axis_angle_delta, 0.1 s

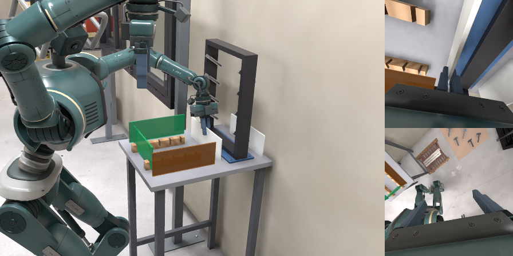R 313 -365 520, 0 0 -100, 0 -100 0, 110. L 528 315 78, 13 -28 -95, 91 40 0, 6. Base. Camera 371 -1213 765, 6 91 -40, 100 -5 4

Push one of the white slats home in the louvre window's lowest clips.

left position: 0.0 0.0 2.3; gripper: 0.0
base: 0.0 0.0 0.0
